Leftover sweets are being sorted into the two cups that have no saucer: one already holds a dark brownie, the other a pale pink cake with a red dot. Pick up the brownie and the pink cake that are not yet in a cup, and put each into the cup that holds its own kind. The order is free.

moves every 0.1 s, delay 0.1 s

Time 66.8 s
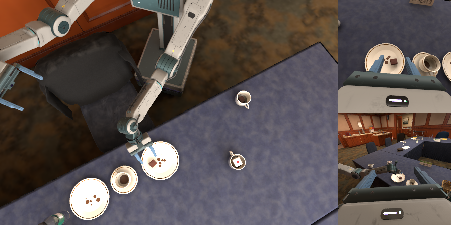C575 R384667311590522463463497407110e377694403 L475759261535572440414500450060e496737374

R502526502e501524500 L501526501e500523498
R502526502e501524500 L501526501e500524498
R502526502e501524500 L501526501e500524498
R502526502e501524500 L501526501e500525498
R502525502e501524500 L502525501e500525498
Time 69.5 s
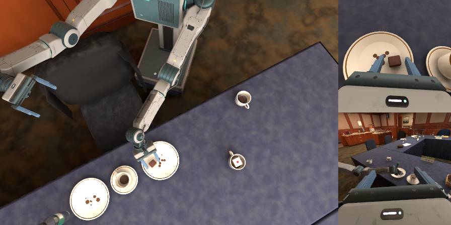C575 R385687311590522463463497407110e377712403 L478788255535572440414500449050e499752370

hold
hold
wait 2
R502498502 L501497502
R502494502e500493500 L501493502e500489498
R502487502e500486500 L501487502e500482498
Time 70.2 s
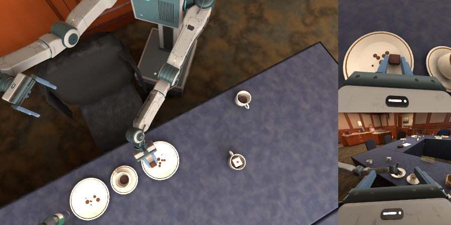C575 R385687311590522463463497407110e377712403 L478788255535572440414500449033e499752370

R502479502e500478500 L501479502e500474498
R502472503e500471500 L502472502e500469498
R502467503e501464500 L502467502e500466498
R502464502e501460501 L502463502e500465498
R502465502e501460501 L502464502e500465498
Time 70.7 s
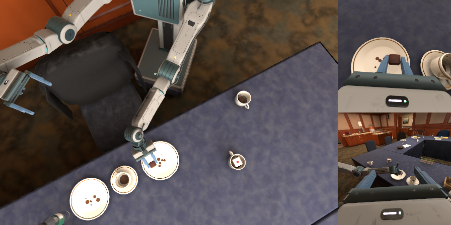C575 R385677311590522463463497407110e377704403 L478778255535572440414500449033e499743370

R502468502e501465500 L502467502e500466498
R502468502e501466500 L501469502e500466498
R502470502e501468500 L501470502e500466498
R502470502e501468500 L501470502e500466498
R502470502e501468500 L502470502e500466498
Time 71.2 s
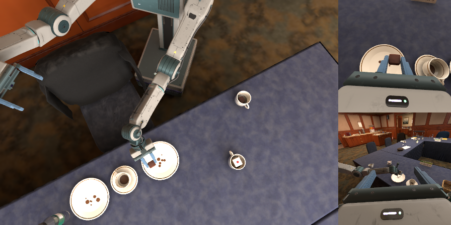C575 R385663311590522463463497407110e377687403 L478763255535572440414500449033e499728370

R502469502e501467500 L502469502e500466498
R502470502e501467500 L502469502e500465498
R502470503e501467500 L502469502e500465498
R502471503e501468500 L502470502e500465498
R502471503e501469500 L502471502e500465498
